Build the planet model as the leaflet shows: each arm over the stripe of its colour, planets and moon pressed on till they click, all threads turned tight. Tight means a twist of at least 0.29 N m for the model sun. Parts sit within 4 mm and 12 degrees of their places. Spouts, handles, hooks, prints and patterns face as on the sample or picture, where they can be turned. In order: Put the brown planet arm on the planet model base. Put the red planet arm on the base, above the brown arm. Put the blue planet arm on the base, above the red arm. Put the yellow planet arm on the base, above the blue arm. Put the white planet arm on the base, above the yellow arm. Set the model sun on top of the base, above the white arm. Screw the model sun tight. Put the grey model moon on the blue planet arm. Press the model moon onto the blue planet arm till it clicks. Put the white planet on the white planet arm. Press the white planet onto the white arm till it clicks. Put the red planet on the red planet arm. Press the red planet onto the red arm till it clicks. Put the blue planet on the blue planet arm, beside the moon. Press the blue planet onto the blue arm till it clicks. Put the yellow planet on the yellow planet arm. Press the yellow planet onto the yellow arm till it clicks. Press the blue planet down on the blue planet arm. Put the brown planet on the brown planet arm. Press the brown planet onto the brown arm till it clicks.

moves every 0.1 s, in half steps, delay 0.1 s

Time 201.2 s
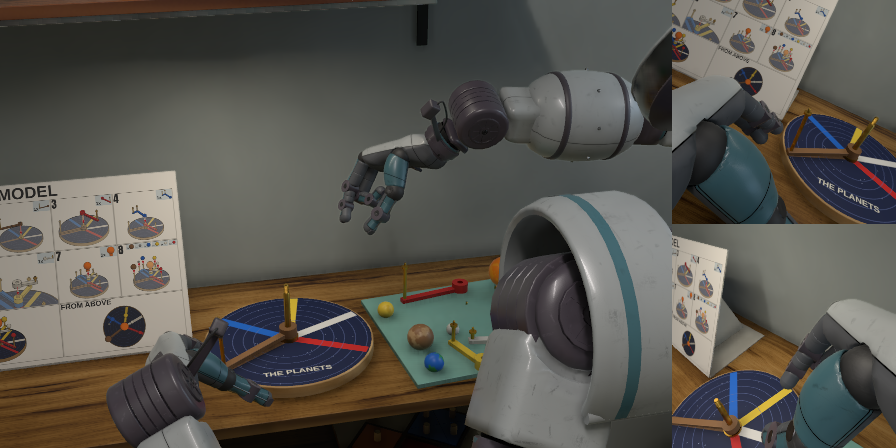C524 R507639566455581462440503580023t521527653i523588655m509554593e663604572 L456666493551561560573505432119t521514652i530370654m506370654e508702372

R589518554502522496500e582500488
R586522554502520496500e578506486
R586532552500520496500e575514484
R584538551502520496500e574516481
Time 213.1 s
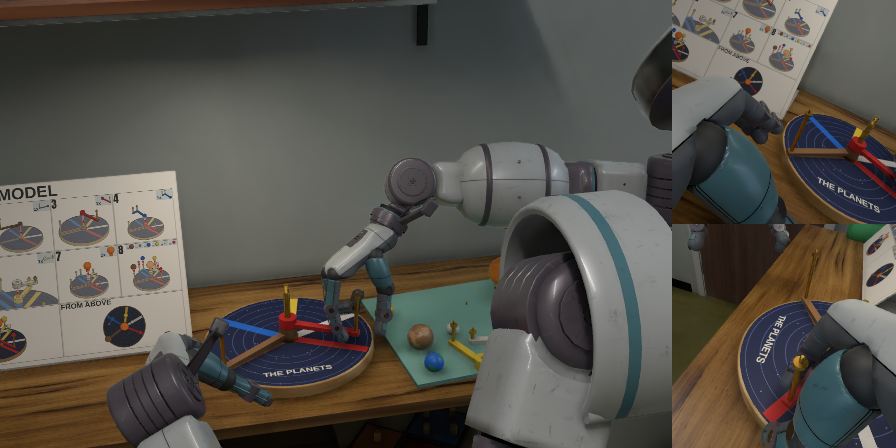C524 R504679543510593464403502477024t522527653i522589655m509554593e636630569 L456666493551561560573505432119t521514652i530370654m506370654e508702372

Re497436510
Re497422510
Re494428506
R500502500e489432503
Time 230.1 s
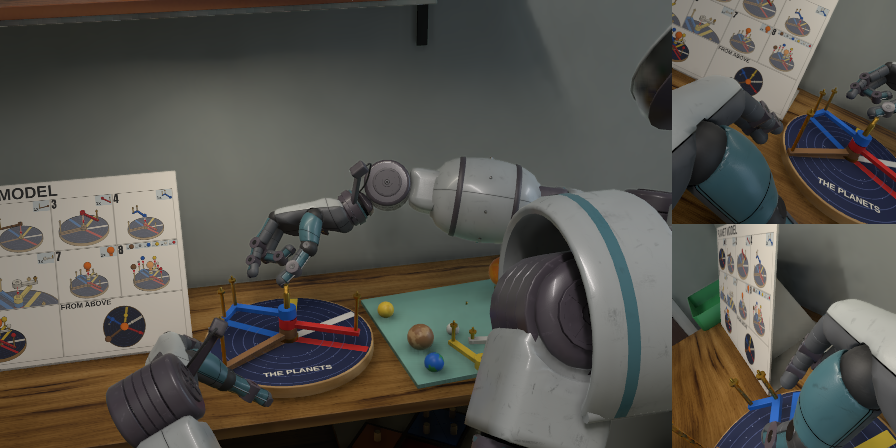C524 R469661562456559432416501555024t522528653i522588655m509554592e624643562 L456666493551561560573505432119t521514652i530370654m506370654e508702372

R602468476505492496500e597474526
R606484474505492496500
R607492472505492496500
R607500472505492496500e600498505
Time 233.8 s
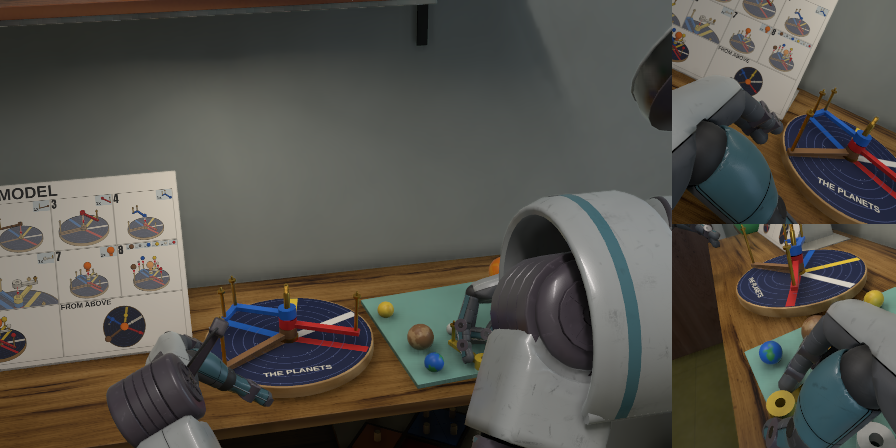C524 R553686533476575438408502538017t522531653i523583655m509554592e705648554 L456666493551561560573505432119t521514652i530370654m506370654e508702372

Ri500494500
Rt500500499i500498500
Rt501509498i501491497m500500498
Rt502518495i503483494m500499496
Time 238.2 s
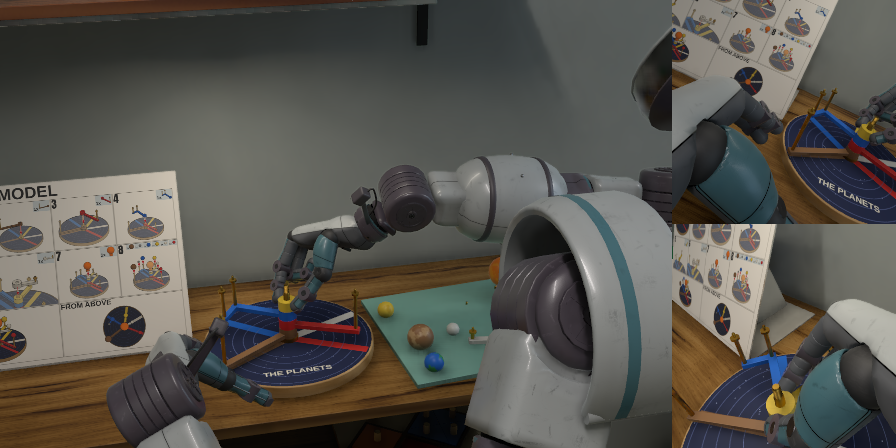C524 R475669551456578455431502572012t522535653i524578655m509556579e633635567 L456666493551561560573505432119t521514652i530370654m506370654e508702372

Rt499499500m500499500
hold
Rt500499500i500500499
R502496501t500497500i500502500
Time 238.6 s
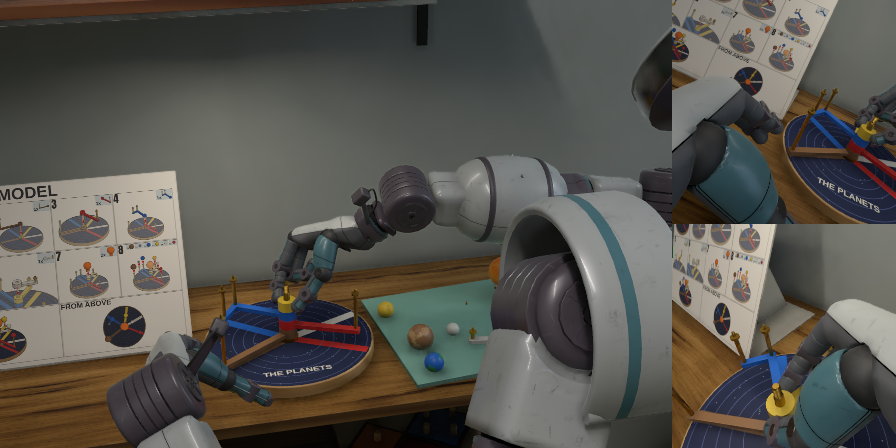C524 R475669551456578455431502572014t522533653i524580655m509555579e633635567 L456666493551561560573505432119t521514652i530370654m506370654e508702372

R507472504t500493500i499508500m500500504
R518448510500496500500t500494500i498509500m500500507
R540440511502482501500t500498500i499505500m500499510
R561448509503470499500m499500508
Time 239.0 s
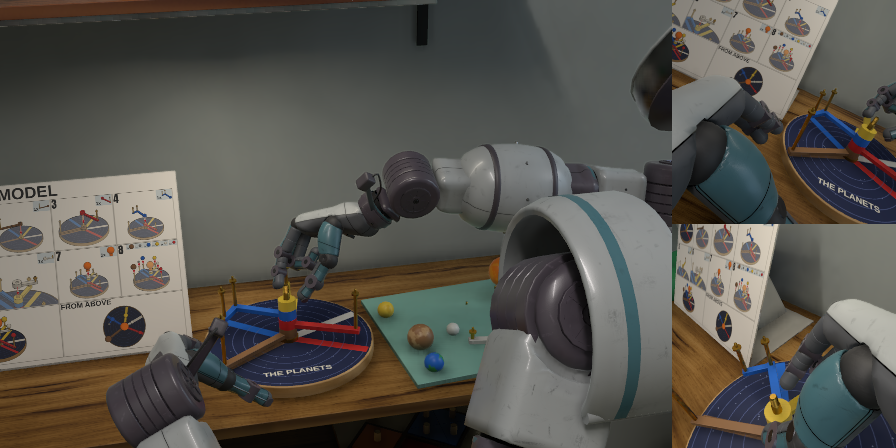C524 R477663552456578455430502572023t521527653i523587655m509555583e634633568 L456666493551561560573505432119t521514652i530370654m506370654e508702372

R577460510503464499500m499500506e566472513
R584474510503462499500
R586484509503460499500m500500502
R586490506503460499500
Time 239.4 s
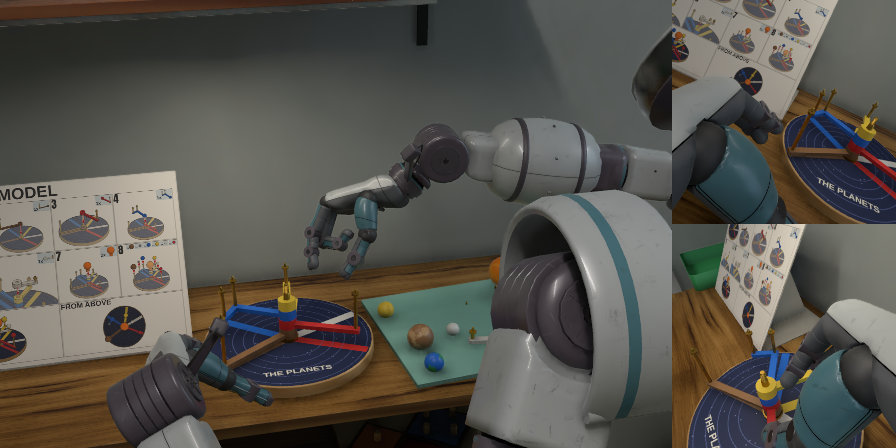C524 R495654554470579447413500550023t521528653i523588655m508554592e647627570 L456666493551561560573505432119t521514652i530370654m506370654e508702372

R586496506503460499500
R587502507503462499500e546520496
R587508507501462498500e541518495
R587512504501460498500e535520494
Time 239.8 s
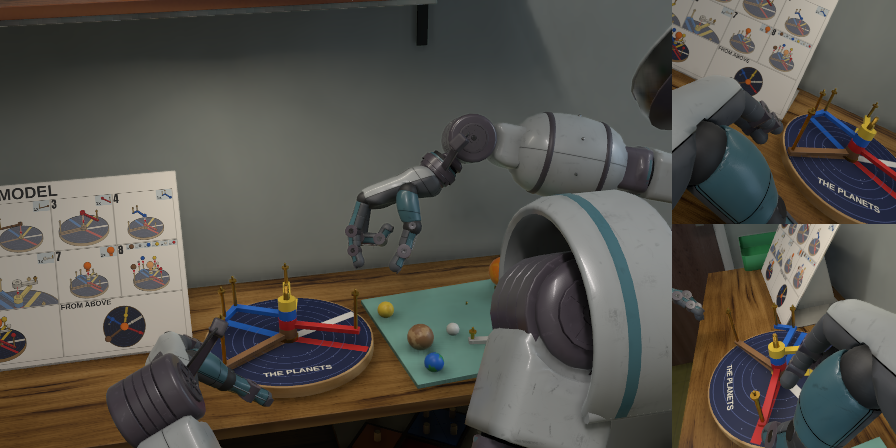C524 R511653554483581444404499528023t521528653i523588655m508554592e658632570 L456666493551561560573505432119t521514652i530370654m506370654e508702372

R585518503501460498500e531522494
R584520505504460497500e529518493
R584526505504460497500e523514495
R583530502504462497500
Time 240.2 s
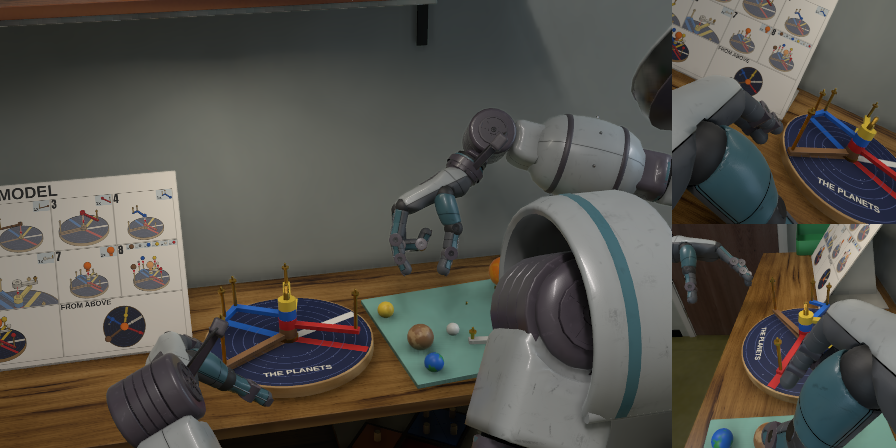C524 R530656555499582443400499500023t521528653i523588655m508554592e666636569 L456666493551561560573505432119t521514652i530370654m506370654e508702372

R580536503502462496500
R577542501502460496500
R572552501502460496500
R566558500504462497500e510516494
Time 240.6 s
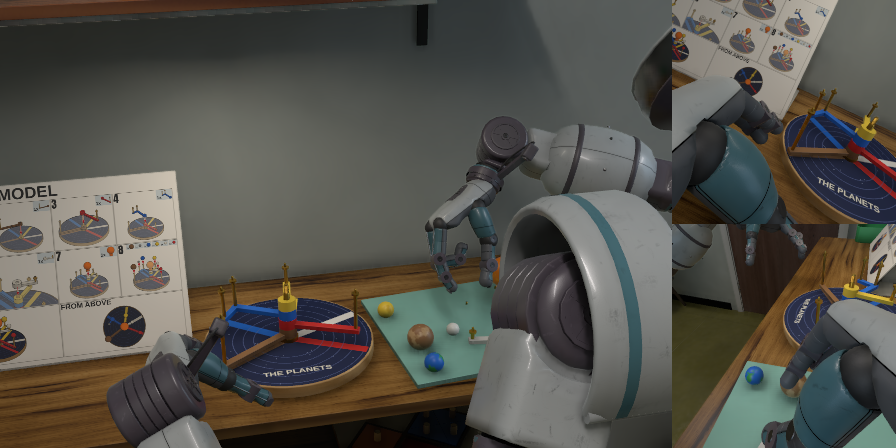C524 R550665556517584448405500469023t521528653i523588655m508554592e671640567 L456666493551561560573505432119t521514652i530370654m506370654e508702372

R556564494504466497500e507514495
R543564489503472499500
R524544493501482498500
R508516498
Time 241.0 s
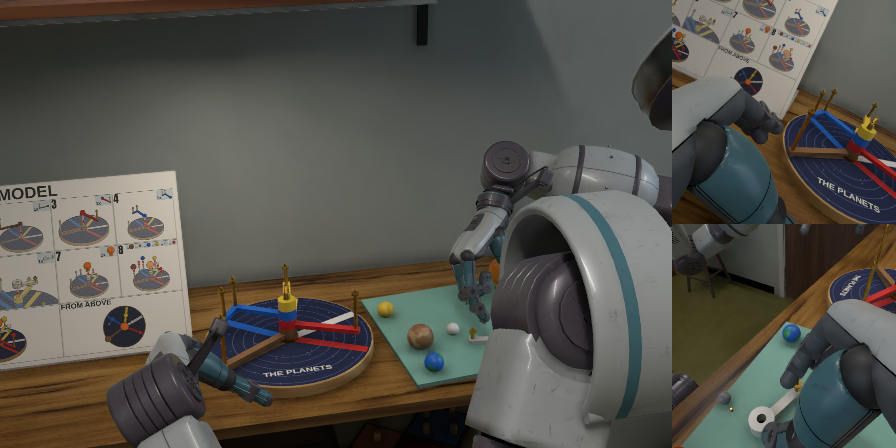C524 R562678555528585455414501449023t521528653i523588655m508554592e674644565 L456666493551561560573505432119t521514652i530370654m506370654e508702372

hold
hold
hold
R508516490
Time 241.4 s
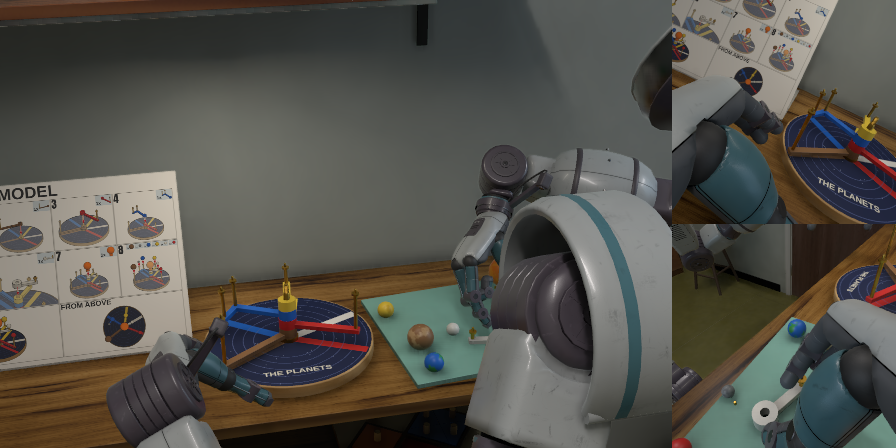C524 R562678554529585456415501447023t521528653i523588655m508554592e673645565 L456666493551561560573505432119t521514652i530370654m506370654e508702372

R512530482
R513534480
R510524485
R505514491
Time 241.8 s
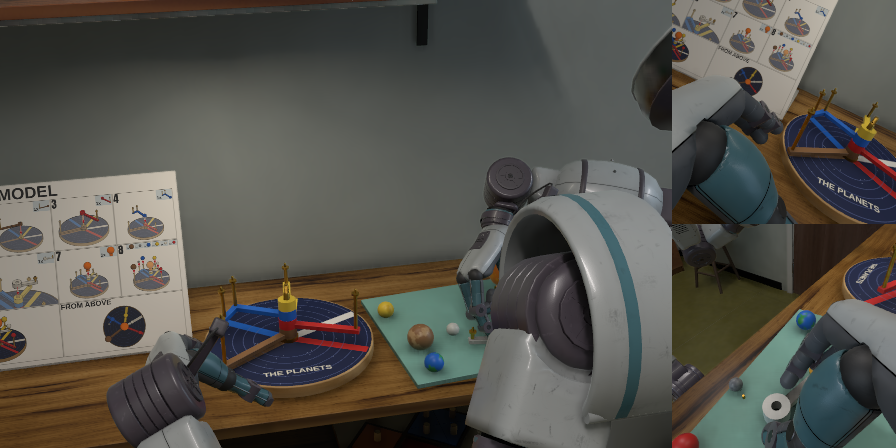C524 R564684551529585456415502447023t521528653i523588655m508554592e676648564 L456666493551561560573505432119t521514652i530370654m506370654e508702372

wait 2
R500500500
Rt500501500i500499500
Rt500504500i500496500
hold
Rt500504500i500495500
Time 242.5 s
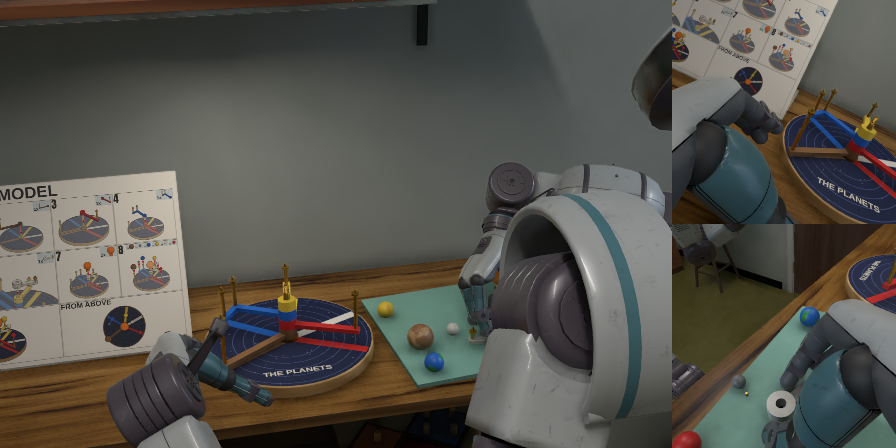C524 R565685550529585455415502447021t522529653i523587655m508554592e677649563 L456666493551561560573505432119t521514652i530370654m506370654e508702372

Rt500503500i500495500
Rt499503500i500495500
Rt500503500i501495500
Rt500499500i501495500
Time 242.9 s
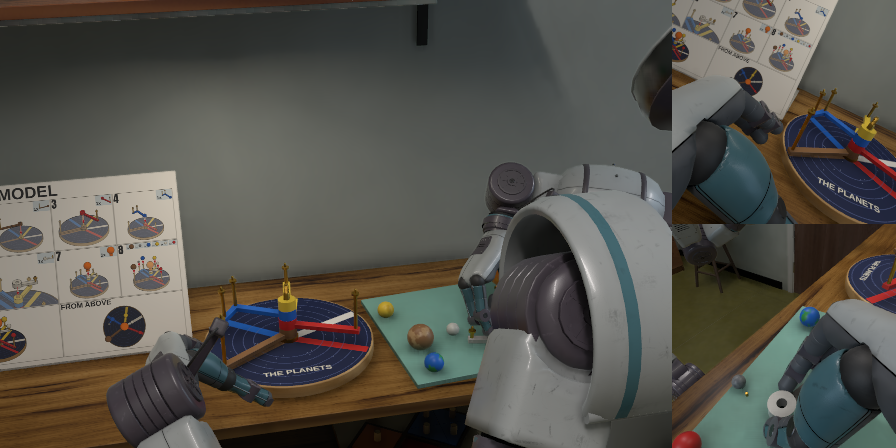C524 R565685550529585455415502447014t522533653i523581655m508554592e677649563 L456666493551561560573505432119t521514652i530370654m506370654e508702372

Rt501507498i501493498m500500499
Rt501516496i502485495m500500496
R500496500t502524493i503480492
R499480502i503480493m500500496
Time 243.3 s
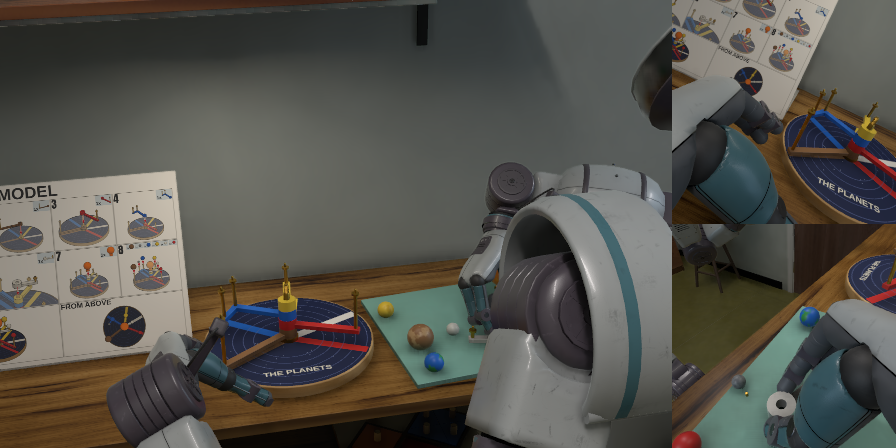C524 R565685550529585455415502447012t522534653i524578655m508554592e677649563 L456666493551561560573505432119t521514652i530370654m506370654e508702372

R496462503500502500500t502523493m500500496e498478508
R489452503500508500500m500500496e502474508
R485452503500518500500m500500496e508476507
R476456503500528500500
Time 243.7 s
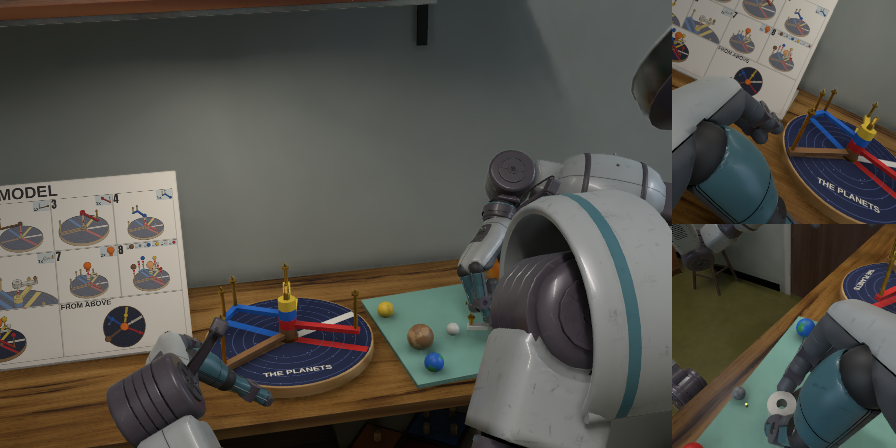C524 R564678551528585455414502449011t521535653i523578654m509554585e676645564 L456666493551561560573505432119t521514652i530370654m506370654e508702372

R469458503500534500500i503480493m500500496
R465460501499538502500
R463460500499540502500
R463464500500538500500m500501498
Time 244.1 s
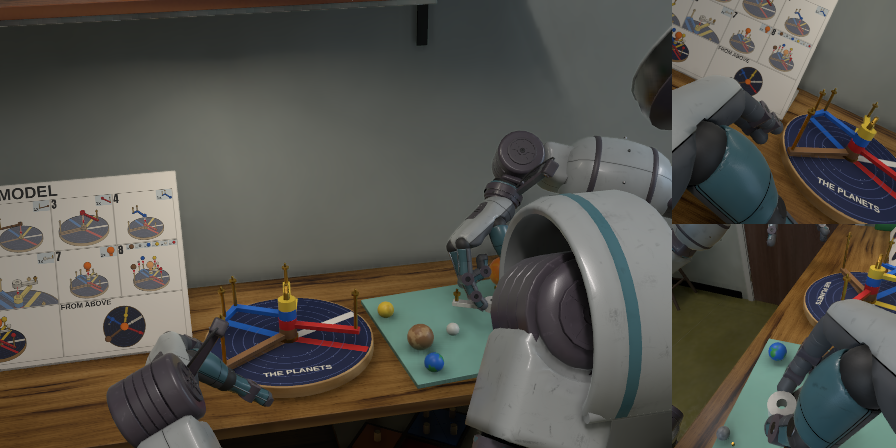C524 R557669551517585450404502471011t521535653i523578654m509554581e679642565 L456666493551561560573505432119t521514652i530370654m506370654e508702372

R461466501502538501500e514476503
R457468499501538503500e511476504
R457470499499538502500e509476505
R455474498499540502500
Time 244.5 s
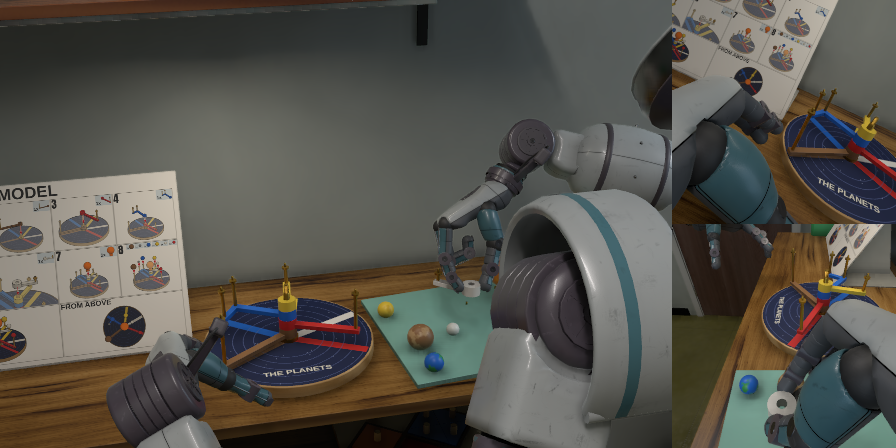C524 R549662551504585447400502495011t521535653i523578654m509555579e682637566 L456666493551561560573505432119t521514652i530370654m506370654e508702372

R454474500502540501500
R453476499502538501500
R452480496502538501500
R450482495499538502500
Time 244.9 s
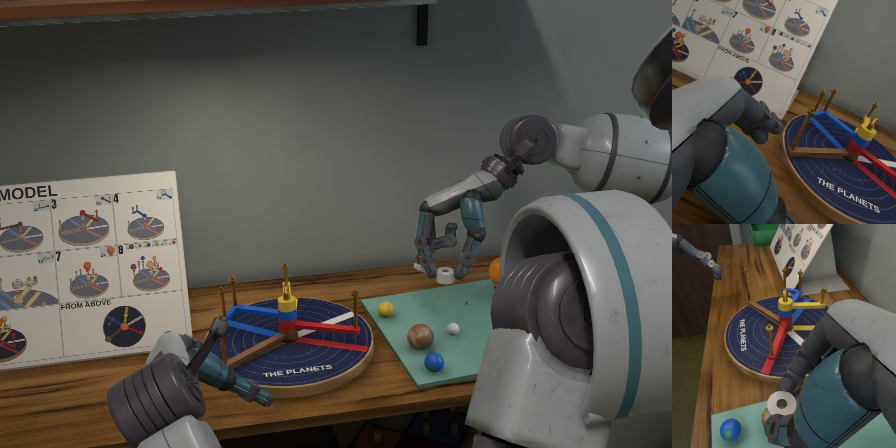C524 R538656551489585448403502524011t521535653i523578654m509555579e681632567 L456666493551561560573505432119t521514652i530370654m506370654e508702372

R449482497499538502500
R449486497502538501500
R449486497502540501500e465472510
R447488496502540501500
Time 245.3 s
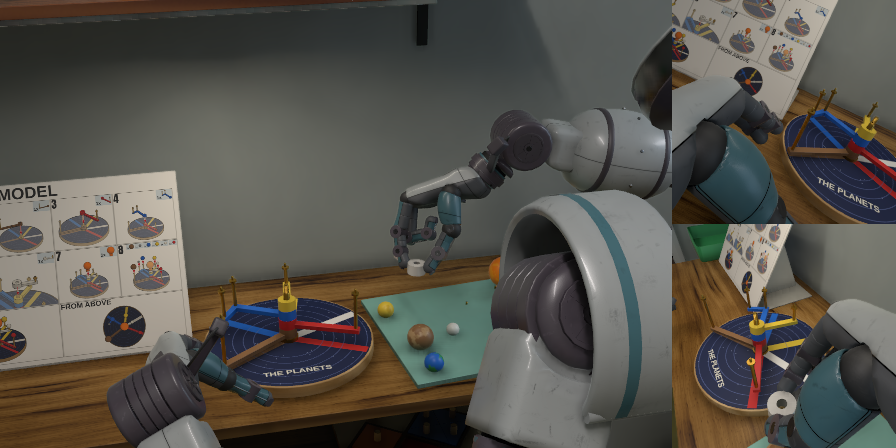C524 R526652551474585454415502552011t521535653i523578654m509555579e676627569 L456666493551561560573505432119t521514652i530370654m506370654e508702372

R446490495502538501500
R446494495503538499500
R447494496503540499500
R446494495500540500500
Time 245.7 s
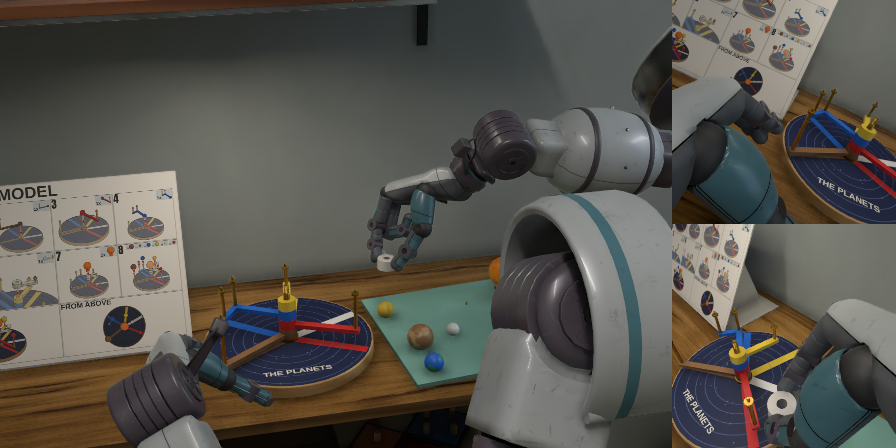C524 R514650551462585463433502574011t521535653i523578654m509555579e665624571 L456666493551561560573505432119t521514652i530370654m506370654e508702372

R446496495500538500500e418494500
R443500496503538499500e414490498
R443500496503540499500e407492495
R444504494503540499500e403496490
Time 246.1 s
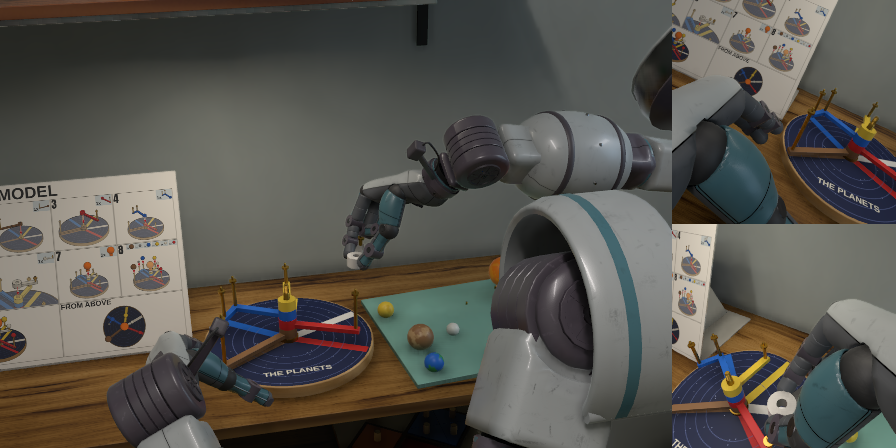C524 R502649550453585475456502590011t521535653i523578654m509555579e649623571 L456666493551561560573505432119t521514652i530370654m506370654e508702372

R444504494501538498500e405496486
R444506494501538498500t503523494e405496482
R444508494503540499500e401490477
R444510494503540499500e403464476
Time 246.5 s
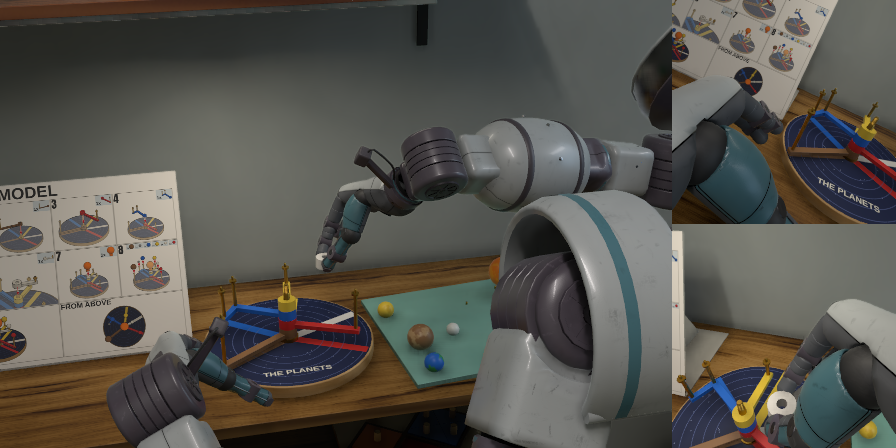C524 R490649550448585489483503599011t522535653i523578654m509555579e629622569 L456666493551561560573505432119t521514652i530370654m506370654e508702372

R444512494501538498500e403432474
R451518494501534498500e419438473
R462524495503526499500e430470473
R480516498501516498500e461492483
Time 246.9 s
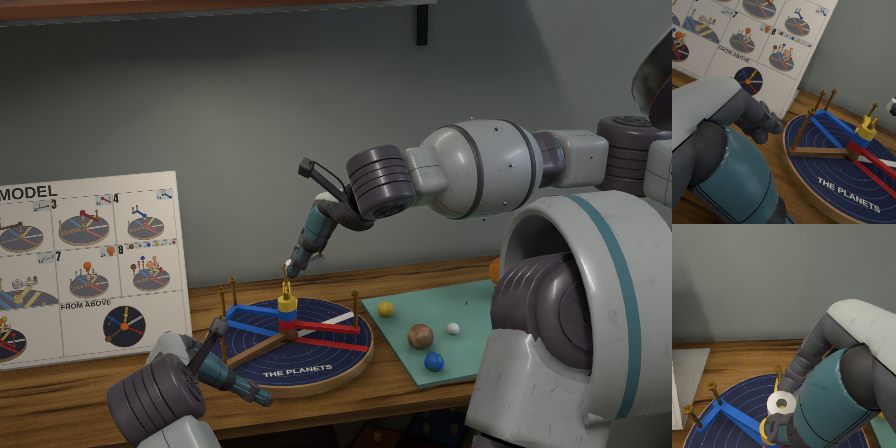C524 R479651550448585502508502600011t522535653i523578654m509555579e610612563 L456666493551561560573505432119t521514652i530370654m506370654e508702372

hold
R501498503
hold
hold
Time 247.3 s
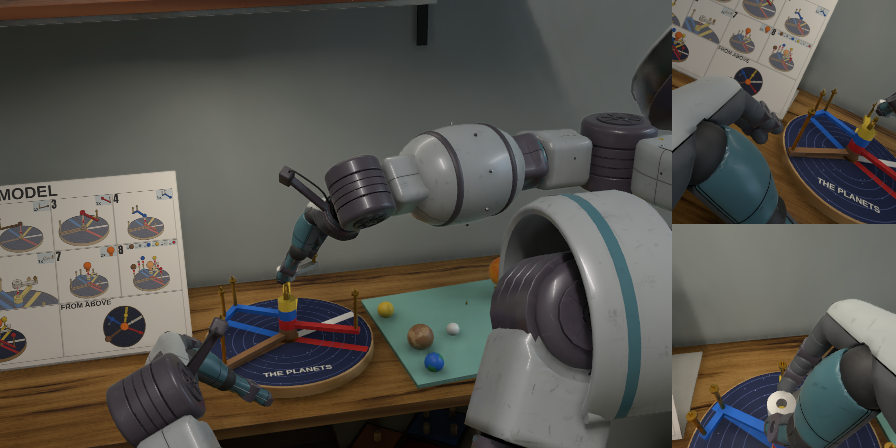C524 R476654550449585508518502598011t522535653i523578654m509555579e605611561 L456666493551561560573505432119t521514652i530370654m506370654e508702372

hold
R498500499
hold
R498500499
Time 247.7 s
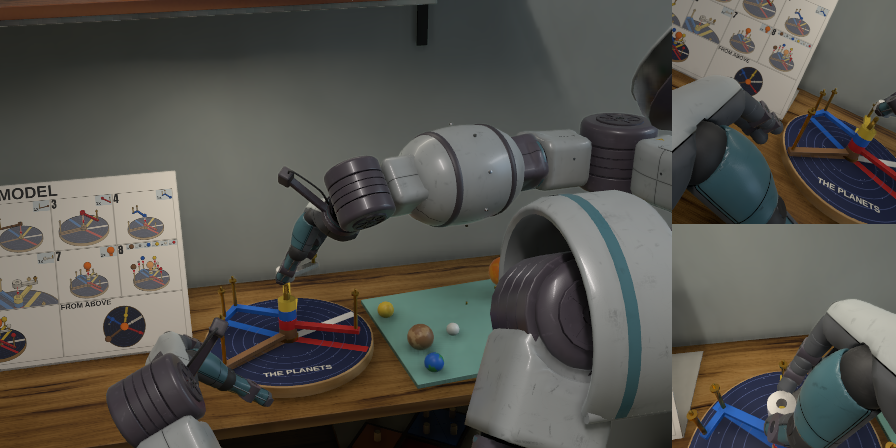C524 R476654550449585508517501598011t522535653i523578654m509555579e604611561 L456666493551561560573505432119t521514652i530370654m506370654e508702372

hold
hold
hold
R501508503498490499500
R500518504498482499500
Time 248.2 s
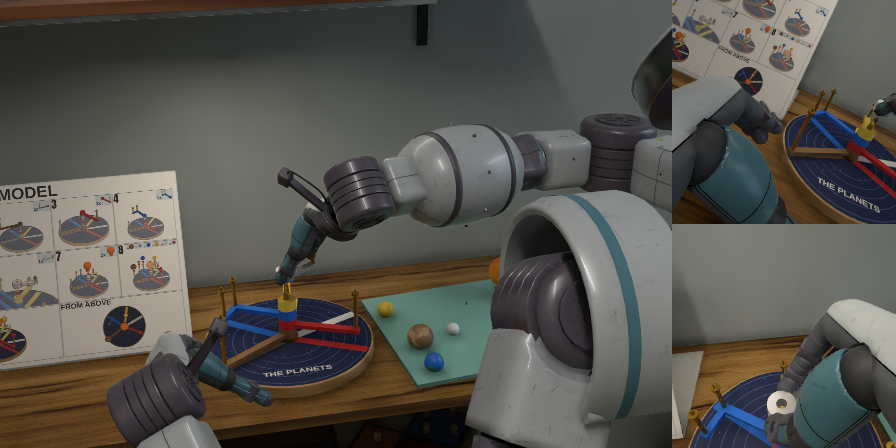C524 R475654549449586507517501599011t522535653i523578654m509555579e604611561 L456666493551561560573505432119t521514652i530370654m506370654e508702372

R500526504498486499500
R501530503
R500532500e506516501
R498532499e504514500
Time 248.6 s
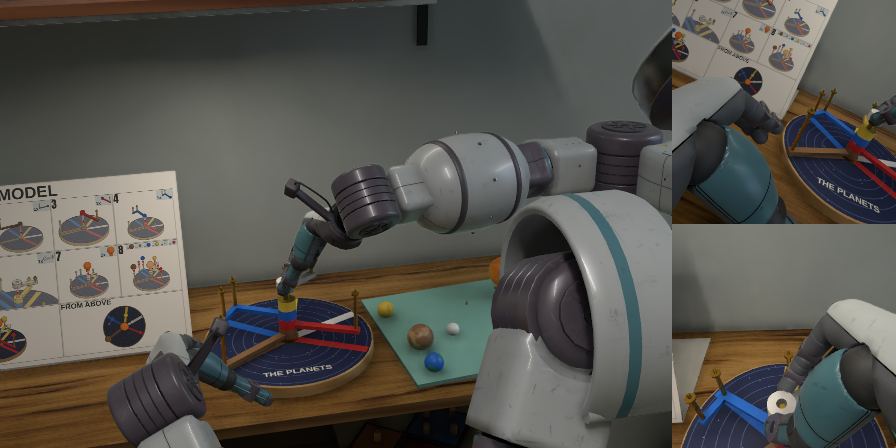C524 R475659550449586502509503600011t522535653i523578654m509555579e607615562 L456666493551561560573505432119t521514652i530370654m506370654e508702372

R500522500e498506499
hold
R498500499
hold
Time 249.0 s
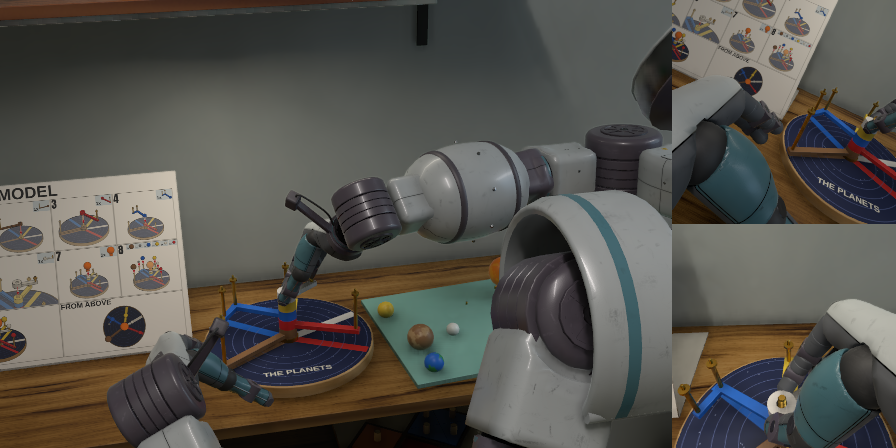C524 R475664550449586502509502600011t522536653i523578654m509555579e608616562 L456666493551561560573505432119t521514652i530370654m506370654e508702372

Rt502517495i502484495
R498502499t501506499i501495499
Rt500499500i500501500
hold
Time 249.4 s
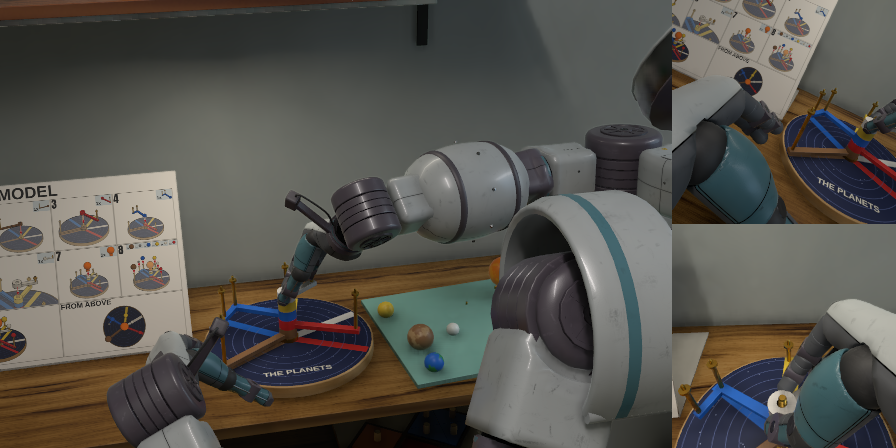C524 R475664550449586502509502600012t522535653i523580654m509555579e607616562 L456666493551561560573505432119t521514652i530370654m506370654e508702372

Rt500499500
R500502500t500499500i500500499
R500496500t501497500i500502500
R495472502499498502500t500493500i499506500m500499504
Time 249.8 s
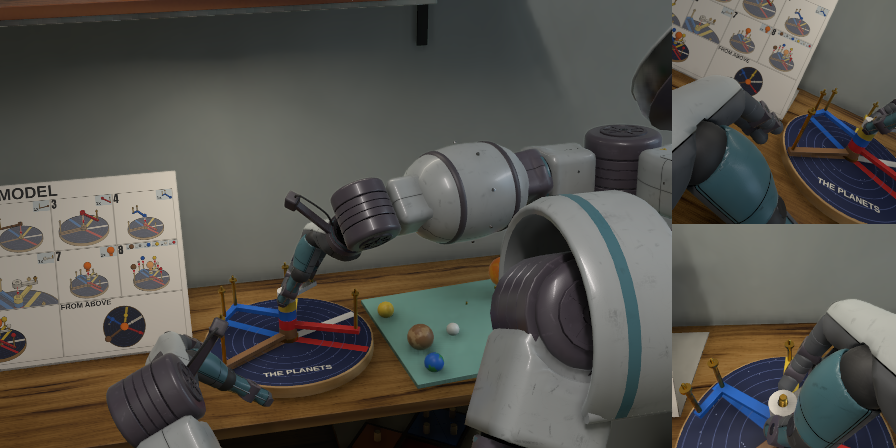C524 R475664550449586502509502600015t522533653i523581654m509555579e607616562 L456666493551561560573505432119t521514652i530370654m506370654e508702372

R491442504500496504500t500494500i499507500m500499508e501472503
R498420520500488512500t499497500i499504500m500498509e532470516
R509416542497478521500m500500508e573484529
R523446574496474528500m500500503e606516536
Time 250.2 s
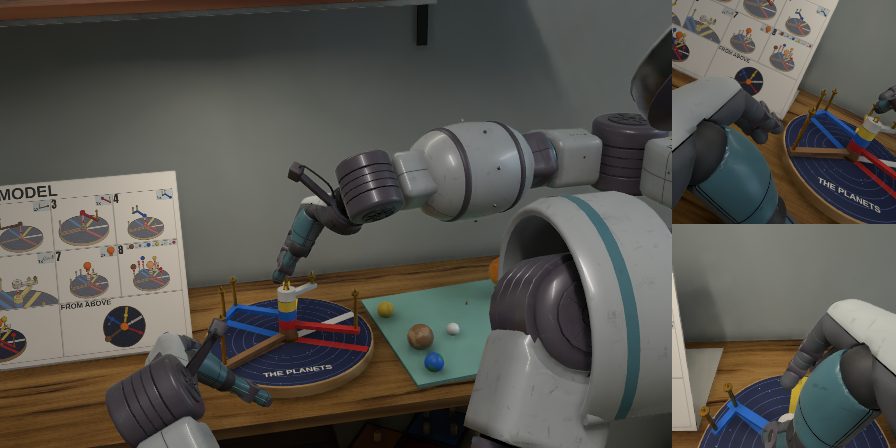C524 R474651552444583499502503600023t521527653i522588654m509553588e610612563 L455666492551561560573505432119t521514652i530370654m506370654e508702372

R532488595496472528500m500500503e623546534
R532536600496472528500m500501503e617572523
R526564590497472530500e608586511
R517588569497472530500e585596499
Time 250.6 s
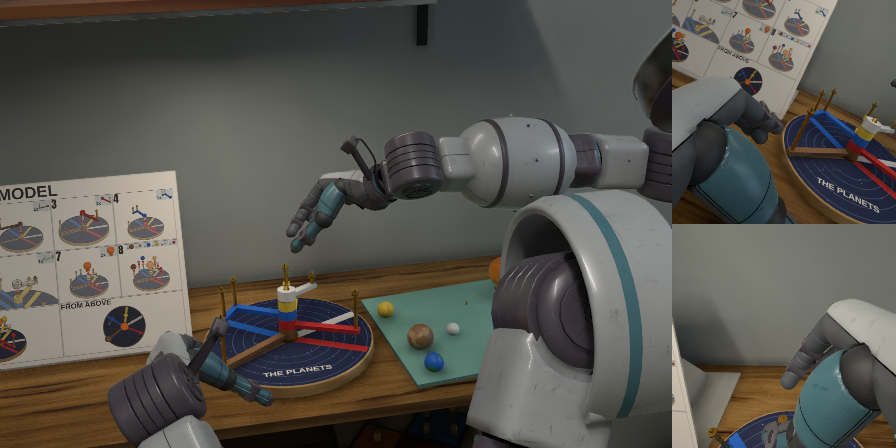C524 R479651570431571484481504598023t521528653i522588654m509554592e632619570 L456666493551561560573505432119t521514652i530370654m506370654e508702372

R507596550498474529500e560596490
R489578524498484520500
R475548504500494509500
R472518493
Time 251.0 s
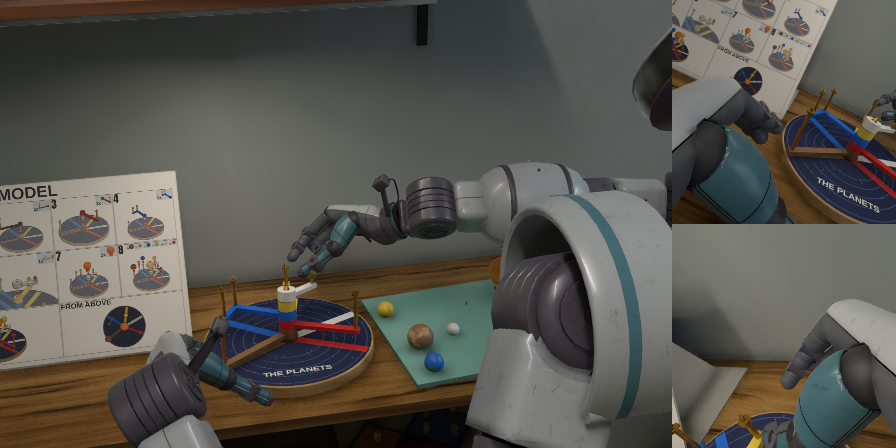C524 R478666578424558472466501594023t521528653i522588654m509554593e644636568 L456666493551561560573505432119t521514652i530370654m506370654e508702372

R481508497
R489502499499500502500
R491502500
hold
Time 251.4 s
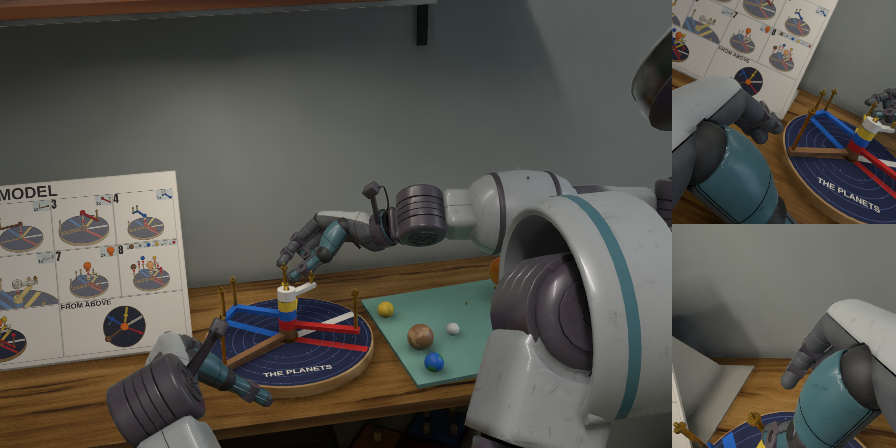C524 R474668577423558471466501594023t521528653i522588654m509554593e640639567 L456666493551561560573505432119t521514652i530370654m506370654e508702372

hold
hold
hold
R499500502
hold
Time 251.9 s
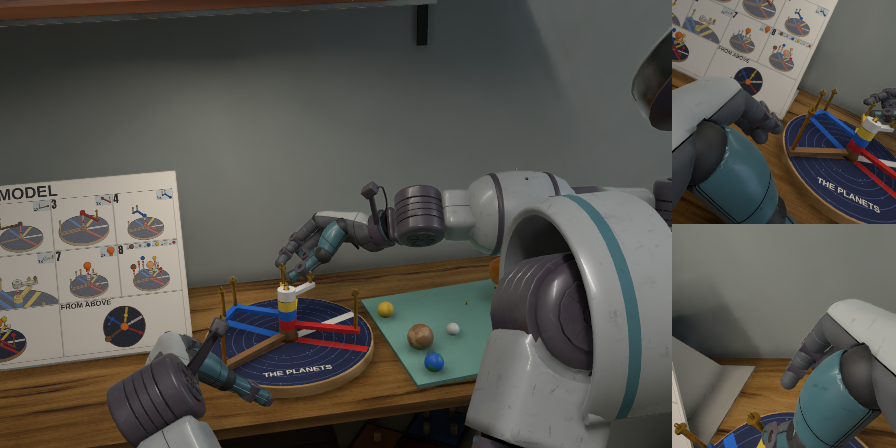C524 R474668577423558471466501594023t521528653i522588654m509554593e639639567 L456666493551561560573505432119t521514652i530370654m506370654e508702372

R508486498500498500500
R526460494500494500500e529458514
R535434483500488500500
R534420459500482500500
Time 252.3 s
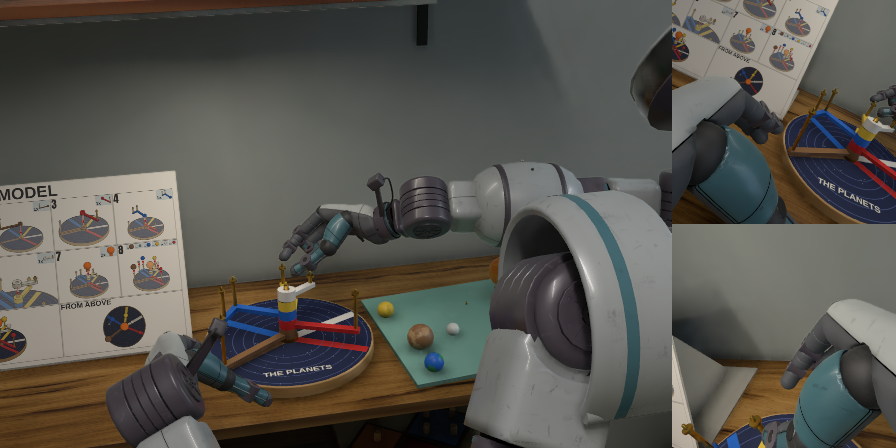C524 R476665577424558470464501593023t521528653i522588654m509554593e642636568 L456666493551561560573505432119t521514652i530370654m506370654e508702372

R530446441501480498500e532446513
R528494433501480498500e528474506
R523536442498482499500e525508500
R514556462497488501500e514528496
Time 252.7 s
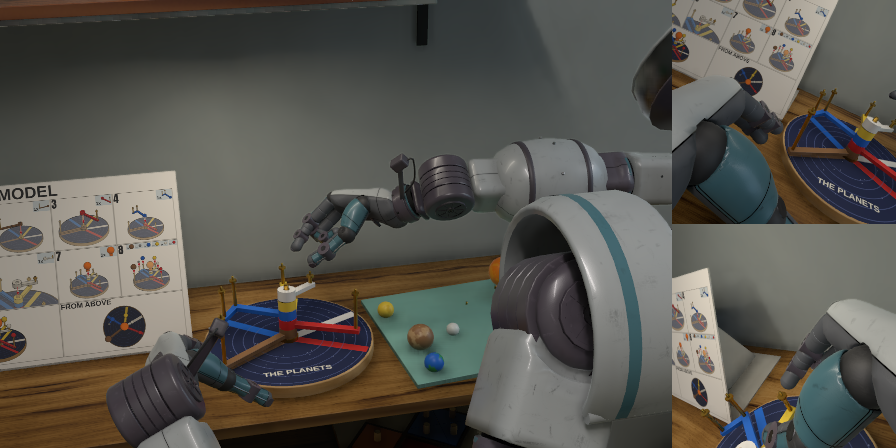C524 R484655564429558460451501587023t521528653i522588654m509554593e649626571 L456666492551561560573505432119t521514652i530370654m506370654e508702372

R509548480500494500500e509526496
R507524488500496500500e508514498
R507504492
R508500493
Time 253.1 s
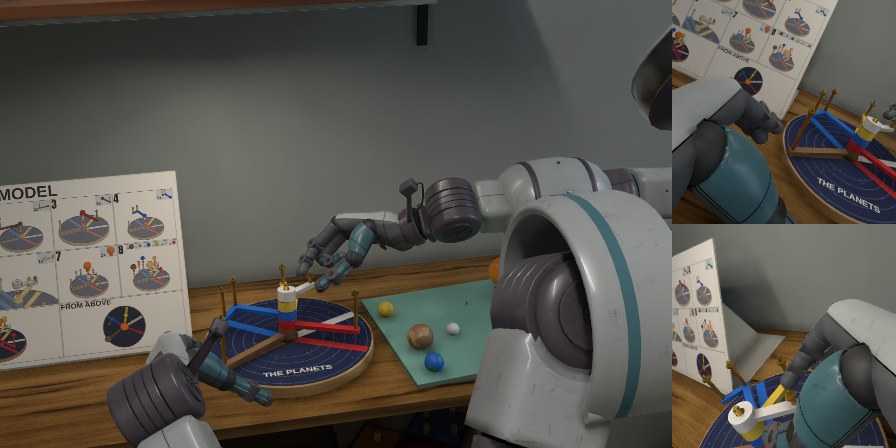C524 R486663560431558457447501585023t521528653i522588654m509554593e652631570 L456666493551561560573505432119t521514652i530370654m506370654e508702372

R506500497
hold
R500500500
hold
hold
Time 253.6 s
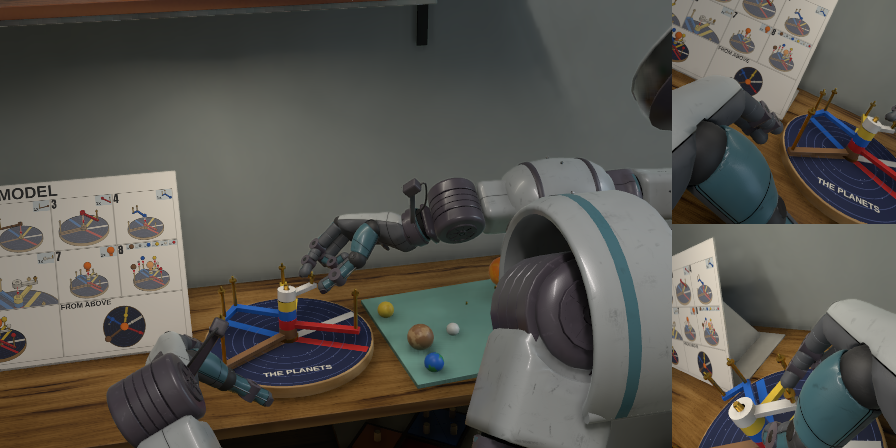C524 R487663559431558456447501585023t521528653i522588654m509554593e653631570 L456666493551561560573505432119t521514652i530370654m506370654e508702372

hold
hold
R502500501
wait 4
R511472513505498496500
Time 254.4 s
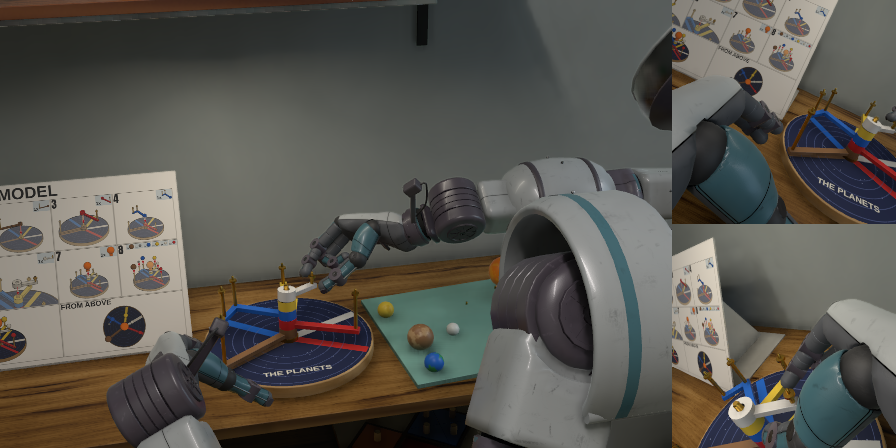C524 R487663559431558456447501585023t521528653i522588654m509554593e653631570 L456666493551561560573505432119t521514652i530370654m506370654e508702372

R525442525510496490500
R551430532514494483500e535370515
R569444529516492479500e544368508
R551464519512494486500
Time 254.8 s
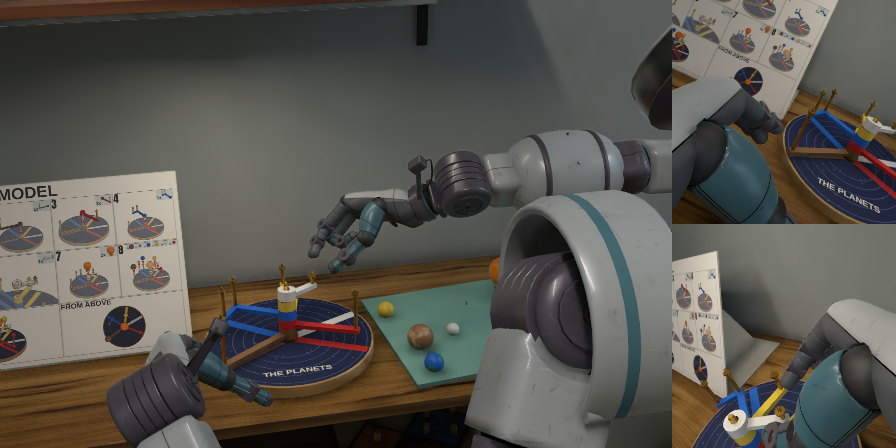C524 R491656562435563458446500584023t521528653i522588654m509554593e657616572 L456666493551561560573505432119t521514652i530370654m506370654e508702372

hold
R499502502
hold
R500500500501500498500
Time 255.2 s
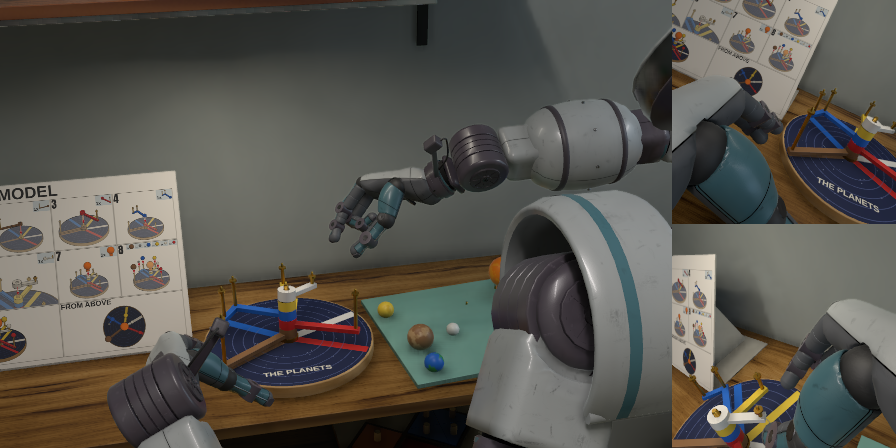C524 R500650566441571461443498582023t521528653i522588654m509554593e661606572 L456666492551561560573505432119t521514652i530370654m506370654e508702372

hold
Rt500499500i500502501m500500501
Rt500490502i500513502m499500513
Rt500476502i502524502m498518542
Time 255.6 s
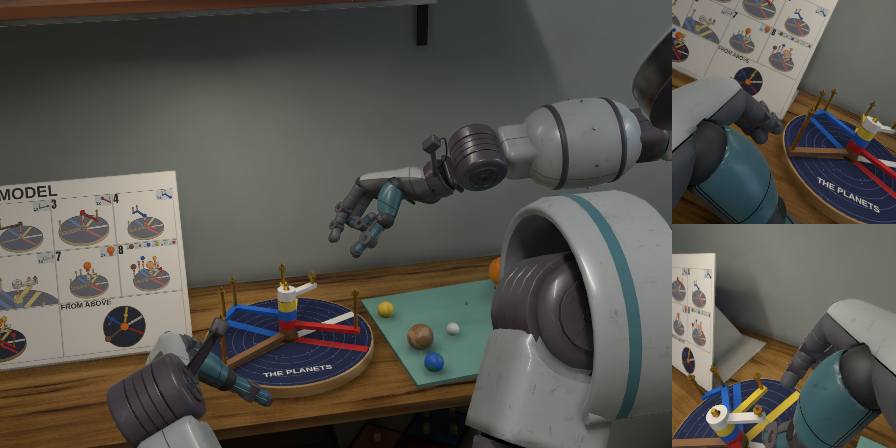C524 R500650566442571461443498582024t521527653i522589655m509554593e661605572 L456666492551561560573505432119t521514652i530370654m506370654e508702372

Rt500466499i506532499m498551555
Rt501472497i508524498m500565543
Rt501482496i508515497m502549516
Rt500492498i506507498m502529502
